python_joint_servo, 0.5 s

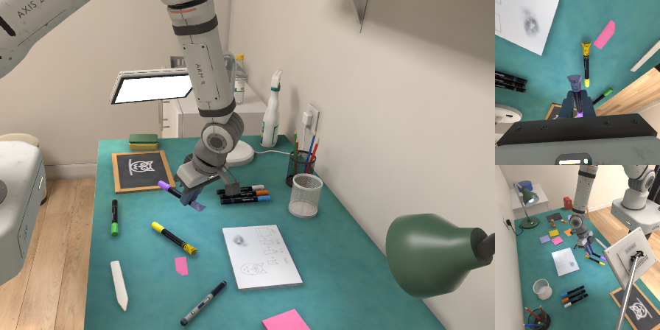R joints -10 46 116 43 35 28, 466 159 122, -22 36 -91, -84 -54 -1, 14. Torso joints 597. Camera 335 -633 647, 28 84 -47, 96 -27 9
arm.servo_j([-0.172, 0.808, 2.028, 0.744, 0.616, 0.487])
arm.gripper.move(0.014)
torso.move(0.597)

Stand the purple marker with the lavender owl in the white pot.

arm.servo_j([-0.215, 0.726, 2.028, 0.707, 0.493, 0.432])
arm.gripper.move(0.000)
